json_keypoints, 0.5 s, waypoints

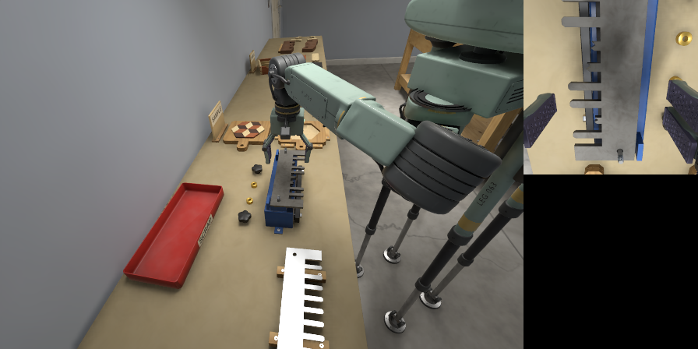R 537 -163 149, 1 0 -100, 87 -50 1, 99. Base. Camera 776 344 565, -22 -73 -65, -93 36 -8
{"arm": {"points": [535.6, -162.6, 268.5, 485.0, -133.0, 148.0, 588.5, -192.5, 149.1]}, "base": [0.0, 0.0, 0.000]}

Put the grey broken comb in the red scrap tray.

{"arm": {"points": [529.0, -161.4, 259.4, 474.1, -130.3, 139.3, 583.8, -193.3, 139.4]}}
